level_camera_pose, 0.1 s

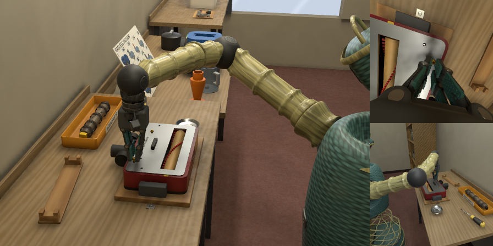R -137 685 1178, 0 100 -1, -99 0 13, 10. Camera 744, 1 44 90, 100 -2 0
R466671544500600499401500513010

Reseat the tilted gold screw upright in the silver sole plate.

R466670545500600499401500513009
